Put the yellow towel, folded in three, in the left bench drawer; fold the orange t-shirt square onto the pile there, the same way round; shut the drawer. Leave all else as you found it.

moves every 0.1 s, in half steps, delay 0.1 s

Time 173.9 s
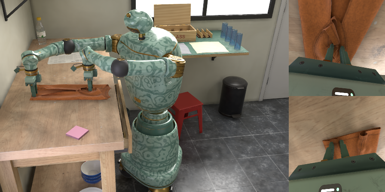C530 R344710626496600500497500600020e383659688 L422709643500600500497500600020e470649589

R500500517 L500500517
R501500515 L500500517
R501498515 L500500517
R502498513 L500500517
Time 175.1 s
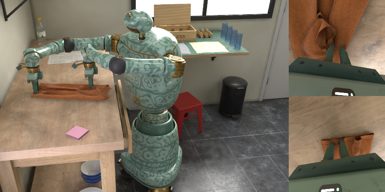C530 R344710635497600500497500600023e381661699 L422709652500600500497500600023e467649595

R517478525500506500500 L512478483
R522470529501510498504 L514472477500500500504
R526462528501512498500 L517464470
R530458529501514496503 L520460467
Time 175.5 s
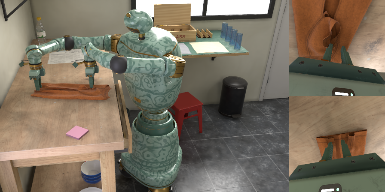C530 R347706640497600500502500600027e380659705 L423705648500600500497500600027e469646592

R530456529499514496500 L521460465
R531458528499514496500 L520460467501500498505
R528460524501512498500 L519462469
R524466521501510498504 L518468472
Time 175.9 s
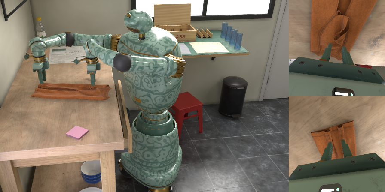C530 R353698646499600500512501599030e380656712 L427697641500600500497500600032e474641585

R520474515501508498500 L513476481e512492485
R514484509501506498500 L508484488
R507490504 L504492493
L501496496500500500503
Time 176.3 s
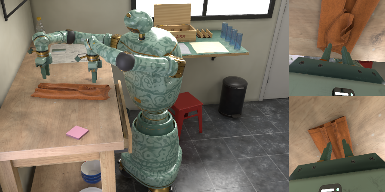C530 R357692649499600500518500598034e380654716 L430692637500600500498500600032e477638581

hold
hold
R500500500
hold
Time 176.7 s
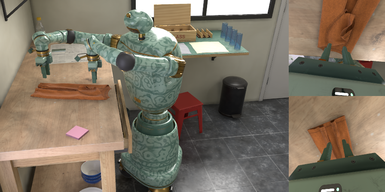C530 R357692650500600500518500598034e380653716 L430692636500600500498500600035e477638581

hold
B500500499
B498504493
B496512481
B493522467
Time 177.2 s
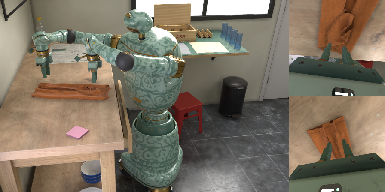C530 R357692651500600500520500598034e381653717 L430692637500600500499500600035e477638581

B490531453
B488538442
B487544433
B486548427
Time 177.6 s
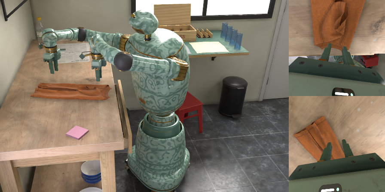C530 R367692667500600500533500594034e397653727 L437692643500600500513500599035e475638581

B485551423
B485551422
B485550423
B486546429
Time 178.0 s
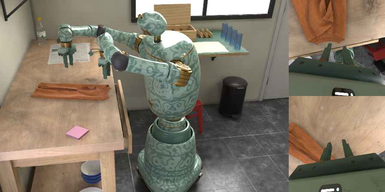C530 R385692689500600500553500585034e427653741 L448691650500600500535500594035e471638581

B487541437
B489534448
B492527459
B495518473
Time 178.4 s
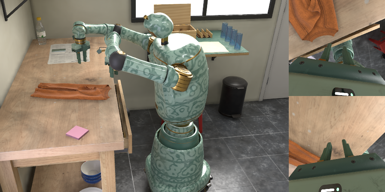C530 R402692703500600500567500574034e454653747 L457691654500600500550500586035e468638582

hold
hold
hold
L502500501
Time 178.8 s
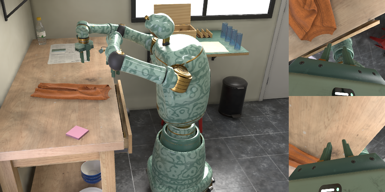C530 R405692706500600500569500572034e461653748 L458692654500600500553500585035e467638582

hold
hold
hold
R503500497 L501500498500502500500
R506500496500502500500 L499500496
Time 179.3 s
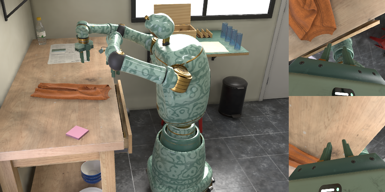C530 R405692706500600500569500572034e461653748 L459692654500600500553500585035e467638582

R508500490500506500500 L496500492500506500500
R509502486500508500500 L495502490500508500500
R513504481498508499500 L494504487502512501500
R516504478498510499500 L493506485502514501500
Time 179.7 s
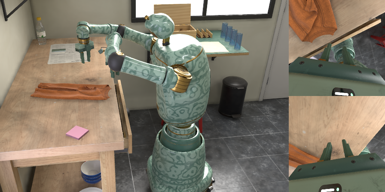C530 R406692704500600500572500570034e461654748 L458692653500600500556500583035e467639581

R520504473498512499500 L491506482502516501500
R521506469498514499500 L490506480502518501500
R524508466498516499500 L487506476502518501500
R525508464498518499500 L485508476499520502500
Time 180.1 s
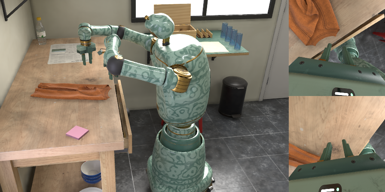C530 R410694698500600499577501563034e460656747 L456693649500600502565499576035e466642577

R528508461499518497500 L486510474499522502500
R529508459499518497500 L486510474502524501500
R530510457498520499500 L484510471502526501500
R530510457498520499500 L483510471502526501500
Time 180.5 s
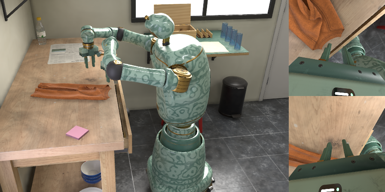C530 R415696690501600498585500553034e459658746 L452696644499600503576499565035e465647572

R530510455496520499500 L483510469502526501500
R530510455496522499500 L483510469502526501500
R533510454498522499500 L483510469502526501500
R533510454499520497500 L483510471501526503497e502534475
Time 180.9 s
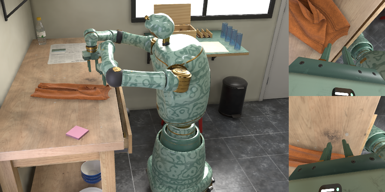C530 R421698681500600496592501539034e457662743 L448698638499600505587498549035e466652566

R530510455497520497500 L483510471501526503500
R530510457496520499500 L483510469502526501500
R530510457498520499500 L484510471502526501500
R529510459498520499500 L484510471502524501500
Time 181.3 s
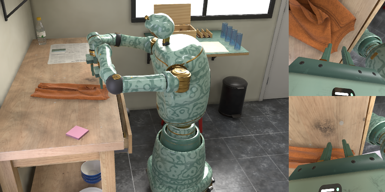C530 R427700672501600494597501525034e454666738 L445700632499600506595499531032e466659560

R526508460498518499500 L486508474501522503500
R525508464498518499500 L486508474501522503500
R525508464498516499500 L489508477500520500500
R524508468498516499500 L488508479500518500500
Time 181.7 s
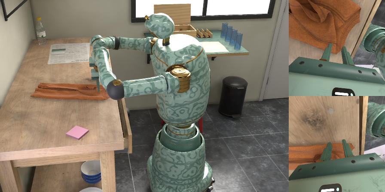C530 R433702664500600493599501511034e452670733 L441702626499600508599500515032e467664556

R520506473498512499500 L489506482502516501500
R517504476498510499500 L491506484502514501500
R513504479498510499500e494502485 L494504487500512500500
R512502483498508499500e495496490 L495502490500510500500
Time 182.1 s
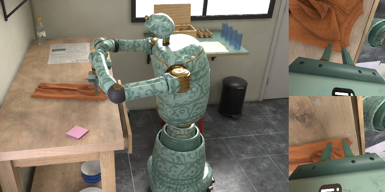C530 R437704658499600492600501501034e450673729 L439704622500600509600499502032e468667554

R510502489498506499500 L496502492500508500500
R507502492 L498500495
R503500497
hold
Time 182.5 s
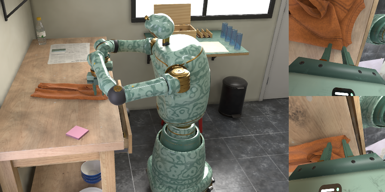C530 R439705655500600491600500497034e450673727 L438704620501600509600499497032e469668553

L503500499
hold
hold
R500502500 L502502501
R500506500 L502504501
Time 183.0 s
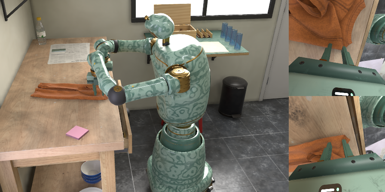C530 R439705655500600491600500497034e450673727 L438704620501600509600499497032e469668553

R500510500 L500510500
R498514499 L500514500
R496516499 L500518500
R496518499 L502518501e504524501
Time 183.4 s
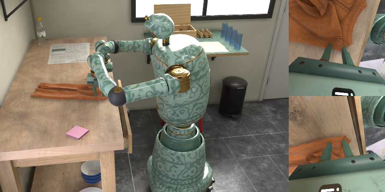C530 R438707655500600491600500497034e450674727 L438706620501600509600499497032e469670553

R498518499 L502518501e504524501
R498516499 L502514501
R498512499500500500497 L502512501
R498508499500500500496 L500508500
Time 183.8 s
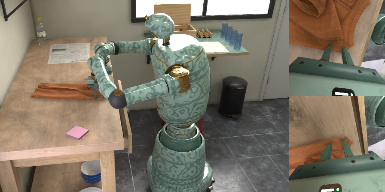C530 R438711654500600491600500497034e450676727 L438710620501600509600499497032e469674553

hold
L501506498500500500500
hold
hold
R500504500500500500503
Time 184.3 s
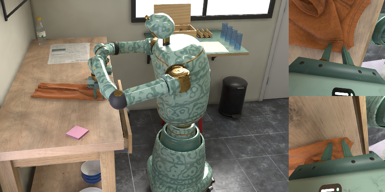C530 R437711654499600491600500497030e450677727 L438710620500600509600500497032e470674553

hold
hold
hold
R500504500501500498495 L500506500500500500496
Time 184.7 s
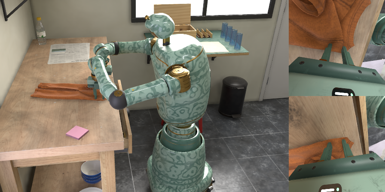C530 R437711654499600491600501497033e450677727 L438710620500600509600500497032e470674553

hold
L500506500500500500497
hold
hold
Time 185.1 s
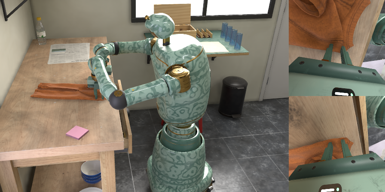C530 R437711654500600491600500497028e450676727 L438710620500600509600500497026e470674553

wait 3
L500506500501500498503
hold
L500506500500500500500
L500506500500500500497
hold
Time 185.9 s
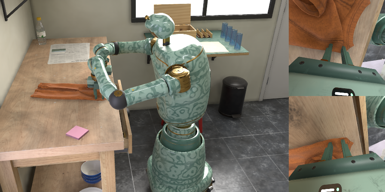C530 R437711654500600491600500497028e450676727 L438710620500600509600500497028e470674553

hold
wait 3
L501506498500500500503
hold
hold
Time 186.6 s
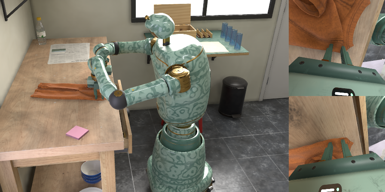C530 R437711654500600491600500497028e450676727 L438710620500600509600500497029e470674553

L500506500500500500497
hold
hold
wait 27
R500504500500502500495 L500506500500500500497
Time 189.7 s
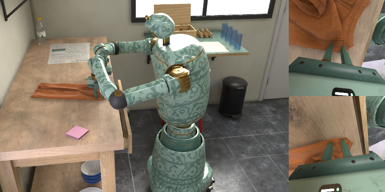C530 R437711654500600491600500497028e450676727 L438710620500600509600500496026e470674553

hold
R499504502500500500495 L500506500501500498496
R497504501 L498506499
R496504501501500498495 L496506499500500500495
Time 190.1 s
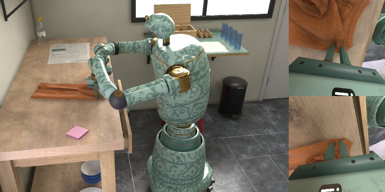C530 R437711654499600491600501496019e450676727 L437710620500600509600500496020e470674553

L496506501
R496504501500500500496 L496506501500500500495
R496504501 L496506501
R496504501500500500497 L496506501500500500497
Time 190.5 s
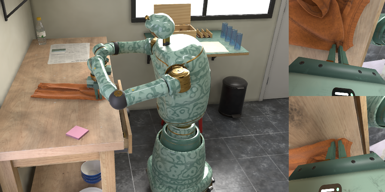C530 R436711654500600491600500497011e450676727 L437710620500600509600500496010e469674554

R496504501
R496504501 L496506499
hold
L498506499
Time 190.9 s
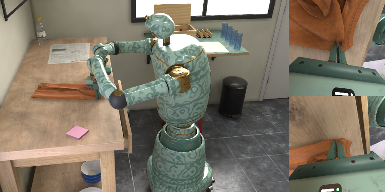C530 R436711654500600491600500497006e450676727 L436710620500600509600500496005e469674554

L500506500498500499495
hold
L498506499
hold
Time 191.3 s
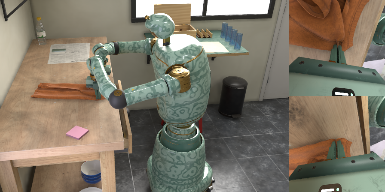C530 R436711654500600491600500497006e450676727 L436710620500600508600500496002e469674554

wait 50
R500500500 L500502500
R500496500 L500498500
R502490501 L500492500
R504482499500502500500 L502484501
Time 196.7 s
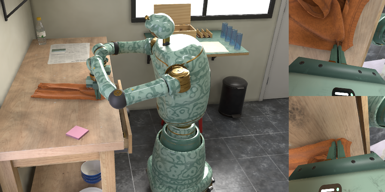C530 R435711654500600491600500497006e450676727 L436710620500600508600500496002e469674554

R508476501 L502476501
R510472501 L504472499500502500500
R510470501 L504470499
R509470499500502500500 L504470499
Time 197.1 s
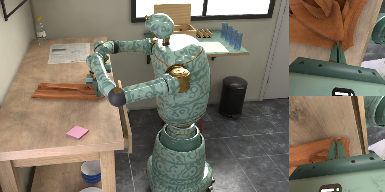C530 R437707654500600491600500496006e450673727 L436706620500600508600500496002e469670554

R511472498 L504472499
R513474500 L506472500
R513474500 L508472501
R513474500 L511474499
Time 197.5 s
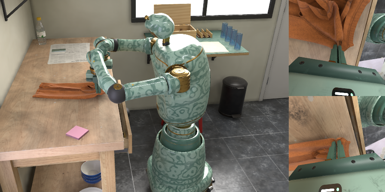C530 R439701654499600491600500495006e449670726 L437700620500600508600500495002e468665554

R517472500 L513474498
R520472498 L517472500
R522472497 L522472499
R523472500 L523472500
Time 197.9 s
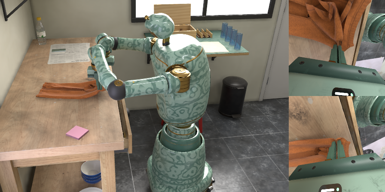C530 R442695654499600491600500495006e449667726 L439695620500600508600500495002e469660553

R525474500 L526472498e505484491
R525474500 L526472498
R526474498 L528474499501500498500
R526476498 L528476499
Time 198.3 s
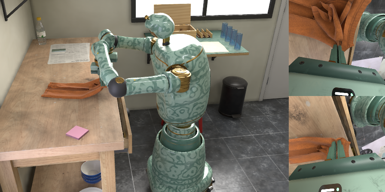C530 R446690654499600491600500495006e448664725 L444689620500600508600500495002e470656551

R526480498 L528480499
R526482498 L525482500
R526484498 L525486500
R525488500 L526486498
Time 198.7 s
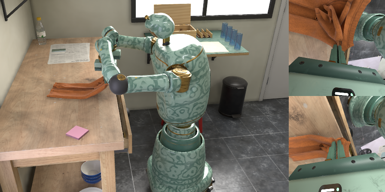C530 R452685654499600491600500495006e448661724 L450685619501600508600500495002e471652549

R528488499 L528486497
R530488498 L528486497
R530488498 L530488500
R530488500 L532488500
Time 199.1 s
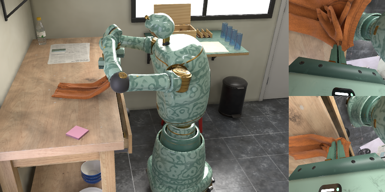C530 R457683653499600491600500495006e448660722 L455682619501600508600500495002e472649547

R532488500 L532490498
R532490498 L530490498
R528492497 L528490499
R524492498 L525490500
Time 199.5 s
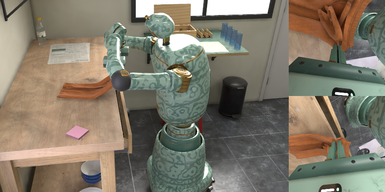C530 R463681653499600491600500495006e447659720 L462680619501600508600500495002e474646546

R521492501 L523492500
R519494500 L520494498e502500494
R515496501 L513496498
R509498499 L508498501
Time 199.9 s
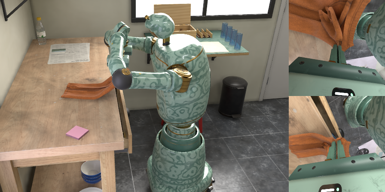C530 R468679653499600491600500495006e446659717 L466679619501600508600500495002e475644545

R504498499
hold
hold
L501498498502500501500
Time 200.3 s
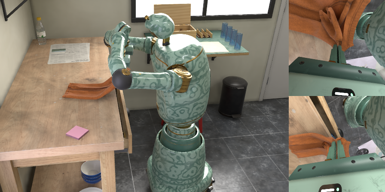C530 R469679653500600491600500495006e446659717 L467679619501600508600499495002e475644545

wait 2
L502500501
hold
R502498501
R497496501 L497496501
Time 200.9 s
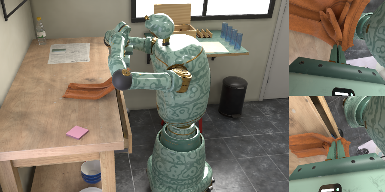C530 R469679653500600491600500495006e446659717 L467679619501600509600500495002e475644545

R493492502 L491492501
R484486503 L482486502
R476482502 L476482502
R470480502 L472480503
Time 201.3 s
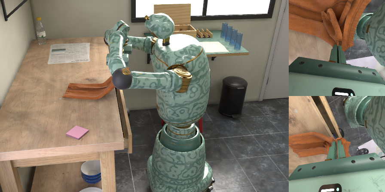C530 R466677653500600491600500495006e446657718 L464677619501600509600499495002e475643545

R467480503 L467480503
R466482505 L465482505
R465486505e508476520 L465488505
R465492505 L465492505499500502500
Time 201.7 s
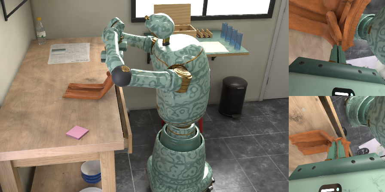C530 R459674654500600491600500495006e448653721 L457673620501600509600499495002e474641548

R465496505 L465496505
R465498505 L465498505
R463498504 L465500505
R463498504 L463500504
